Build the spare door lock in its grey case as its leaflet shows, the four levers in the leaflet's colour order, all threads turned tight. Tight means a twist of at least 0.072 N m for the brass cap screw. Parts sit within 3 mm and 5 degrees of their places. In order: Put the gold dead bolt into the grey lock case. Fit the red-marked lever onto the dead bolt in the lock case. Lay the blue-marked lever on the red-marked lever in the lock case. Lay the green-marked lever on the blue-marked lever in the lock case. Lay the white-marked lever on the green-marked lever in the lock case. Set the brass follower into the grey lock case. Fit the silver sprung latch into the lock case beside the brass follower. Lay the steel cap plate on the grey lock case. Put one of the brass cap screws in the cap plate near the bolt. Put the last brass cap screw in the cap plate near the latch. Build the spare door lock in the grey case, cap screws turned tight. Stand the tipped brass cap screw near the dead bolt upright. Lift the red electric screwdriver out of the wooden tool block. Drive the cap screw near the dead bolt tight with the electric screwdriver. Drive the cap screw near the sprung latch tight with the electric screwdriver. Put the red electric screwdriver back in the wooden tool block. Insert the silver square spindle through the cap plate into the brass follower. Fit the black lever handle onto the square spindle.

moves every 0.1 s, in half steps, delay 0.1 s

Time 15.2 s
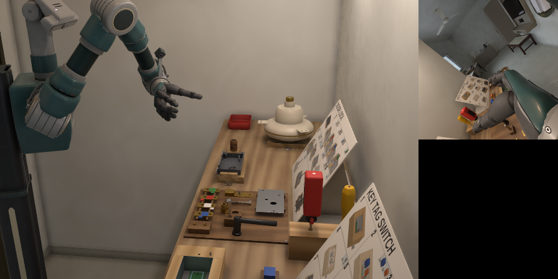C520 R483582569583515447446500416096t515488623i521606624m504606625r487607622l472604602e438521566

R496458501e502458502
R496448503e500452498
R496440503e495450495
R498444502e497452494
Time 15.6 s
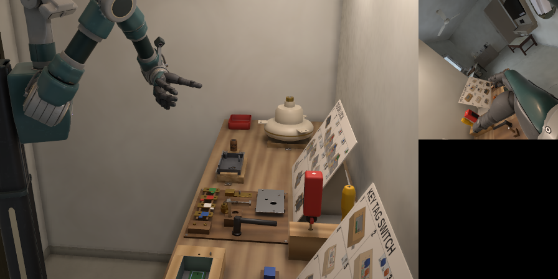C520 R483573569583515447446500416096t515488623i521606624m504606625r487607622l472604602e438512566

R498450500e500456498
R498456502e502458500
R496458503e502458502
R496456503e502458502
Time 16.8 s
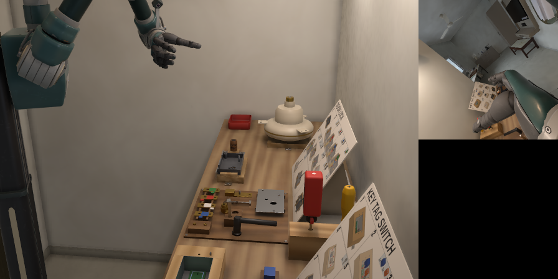C520 R483545569583515447446500416096t515488623i521606624m504606625r487607622l472604602e437485565

R498454500e502456500
R498454500e502456500
R496456503e502456502
R496462503e505460505
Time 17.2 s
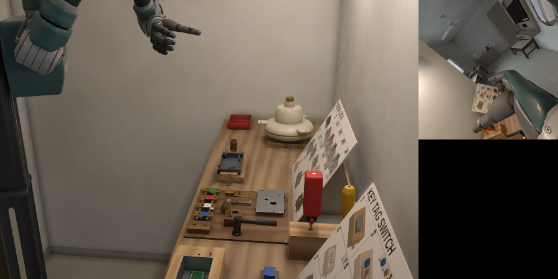C520 R483536569583515447446500416096t515488623i521606624m504606625r487607622l472604602e437476565

R496472503e509468507
R496484503e507482503
hold
hold
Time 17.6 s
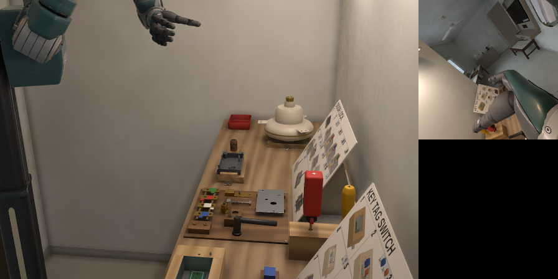C520 R483531569583515447446500416096t515488623i521606624m504606625r487607622l472604602e438469566

hold
hold
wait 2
R499502504502498500500
R503508508504496499500
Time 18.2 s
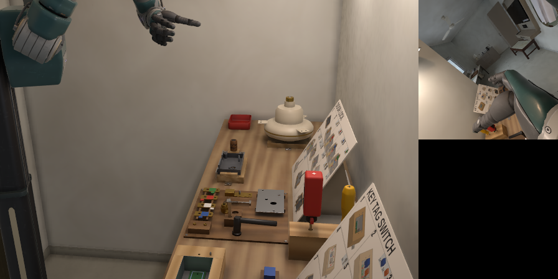C520 R483531569583515447446500416096t515488623i521606624m504606625r487607622l472604602e438469566

R506514513508492499500e517510489
R511520519512488500500e524516482
R514528524516484500500e529522477
R517534530520482499500e533528477
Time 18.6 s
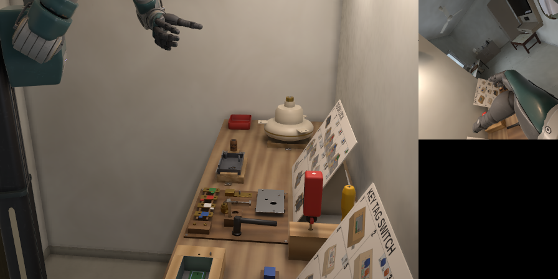C520 R486535572587518453452506413096t515488623i521606624m504606625r487607622l472604602e440471564

R519540536526480498500e538534472
R520542541530478498500e541538466
R521546545536476497500e543546461
R522546549542476496500e544554455
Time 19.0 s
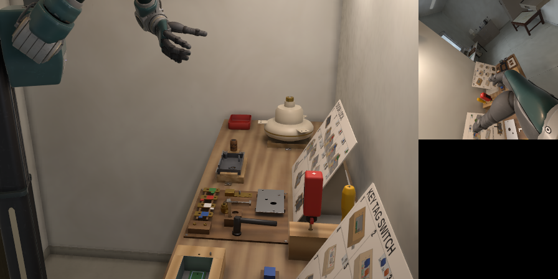C520 R491543580592524470465523409096t515488623i521606624m504606625r487607622l472604602e448477559

R524542553548478495500e545560449
R524538555551480492500e544568445
R526532555557482491500e542576441
R526526551561486489500e537582434
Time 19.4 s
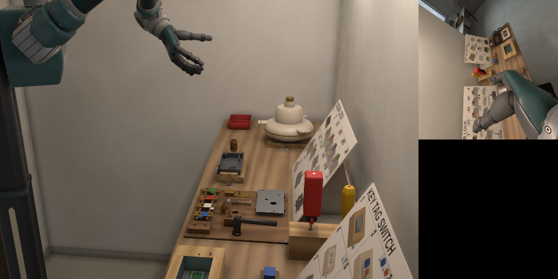C520 R496552591596526492479554419096t515488623i521606624m504606625r487607622l472604602e457489549

R529516544565490486500e530588431
R532508536566494484500e524594430
R534500525568498484500e516596429
R535494515568504484500e508596430
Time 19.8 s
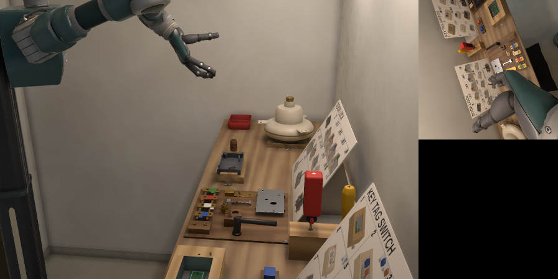C520 R504555600598516507490586450096t515488623i521606624m504606625r487607622l472604602e463506537

R533494505567508486500e500600433
R530496500563510489500e494594444
R526500496561512491500e489592451
R521506495558514495500e488592459
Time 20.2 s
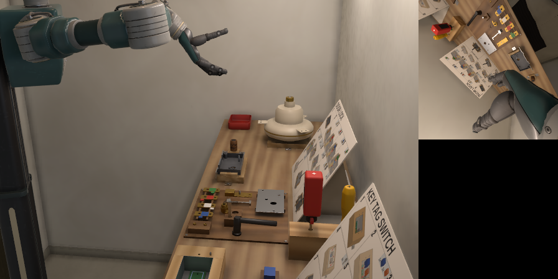C520 R511554600600504505497600494096t515488623i521606624m504606625r487607622l472604602e464525524

R517512491557516500500
R515518490555518502500e482586472
R512522486553518504500e476600473
R513526480553520506500e470600476
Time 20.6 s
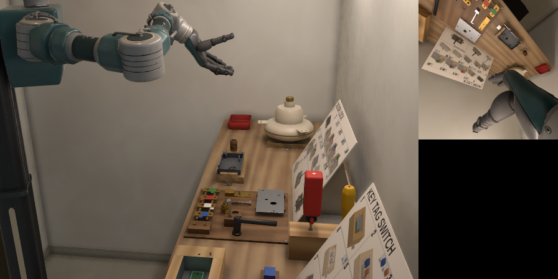C520 R515557598600504494498594534096t515488623i521606624m504606625r487607622l472604602e461542518

R513524476553522506500e466582477
R510530474552524510500e465580479
R508530474553524514500e463578485
R509534476555524518500e460578490
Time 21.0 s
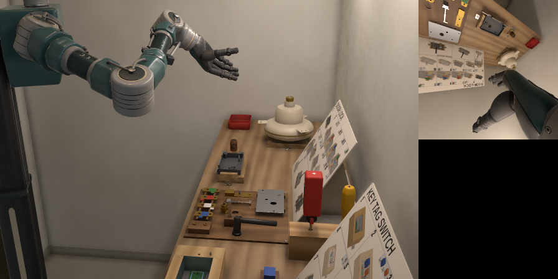C520 R518563592597515482501575566096t515488623i521606624m504606625r487607622l472604602e455560514

R507538477558526522500e457578496
R505542477560526525500e454580501
R500544474561528527500e450578503
R499548468559530530500e446576504
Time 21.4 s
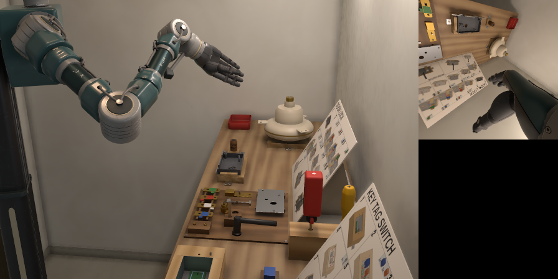C520 R520572586589540476506542591096t515488623i521606624m504606625r487607622l472604602e447576513

R500550458559532530500e440570503
R499552450557534528500e436568502
R495554440555536528500e432562502
R492556432551536527500e428556503
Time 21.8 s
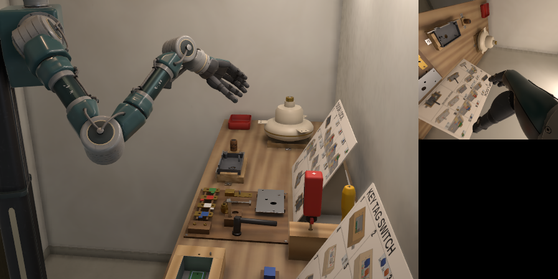C520 R519584577572566480523505597096t515488623i521606624m504606625r487607622l472604602e435591514

R491556425548538525500e425548501
R486556419544538524500e425542499
R481556414540540522500e427536497
R477556412537540521500e427530497
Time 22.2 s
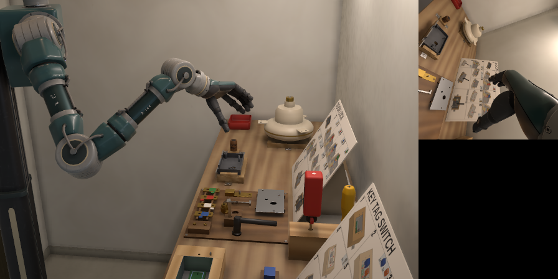C520 R517596562554583489549479585096t515488623i521606624m504606625r487607622l472604602e420601514

R473552411535538519500e427524497
R469548412531536518500
R467544412526536514500
R465542416524534513500
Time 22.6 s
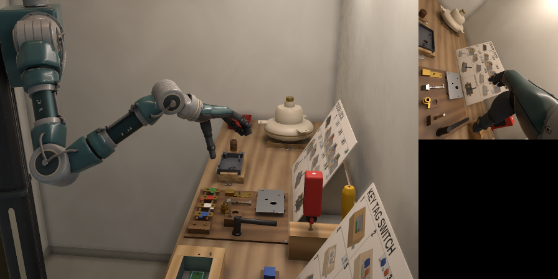C520 R511607543541591498572469562096t515488623i521606624m504606625r487607622l472604602e405606514

R464538420520532511500e443506496
R463532427518528511500e448502494
R464526433516526510500e452500493
R467522440513524506500e459500496
